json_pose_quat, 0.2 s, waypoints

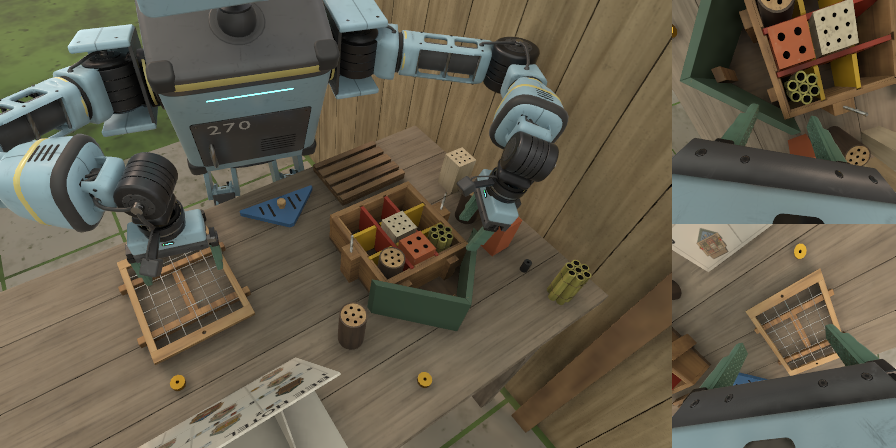R 437 -182 1000, 0 0 -100, 0 -100 0, 110. L 462 376 950, -7 -22 -97, -96 29 0, 69. Base. Camera 916 -66 1651, -60 20 -77, 29 96 2
{"right": {"position": [0.437, -0.182, 1.000], "rotation": [0.000, -1.000, 0.000, 0.001], "gripper": 0.110}, "left": {"position": [0.462, 0.376, 0.950], "rotation": [0.094, 0.591, -0.799, 0.069], "gripper": 0.069}, "base": [0.000, 0.000, 0.000]}

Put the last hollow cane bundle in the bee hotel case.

{"right": {"position": [0.437, -0.183, 1.000]}, "left": {"position": [0.476, 0.398, 0.949], "rotation": [0.075, 0.656, -0.748, 0.067]}}
